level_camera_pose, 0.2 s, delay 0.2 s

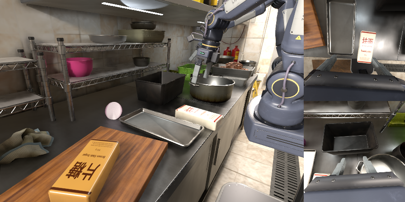R 257 119 1094, -48 79 37, 54 -6 84, 54. L 210 160 724, -13 99 10, 62 0 79, 110. Camera 406, 1 35 94, 100 -2 0
R564530524452579537554494584054 L553540431487599510562500579110

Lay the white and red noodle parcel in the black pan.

R564536535438565545553492585050 L563559443482597515563500577110
